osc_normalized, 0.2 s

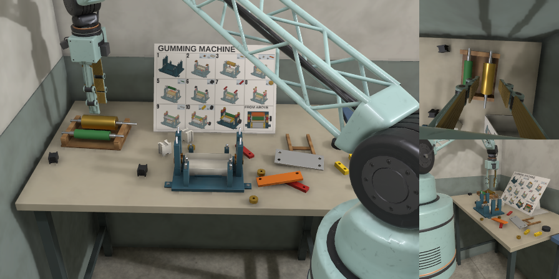R 715 -775 931, 0 0 -100, -9 -100 0, 61. Base. Camera 319 509 1627, 1 -84 -55, -100 -2 1

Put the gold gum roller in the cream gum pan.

[0.000, 0.000, 0.000, 0.000, 0.000, 0.000, 0.31, 0.000, 0.000, 0.000]
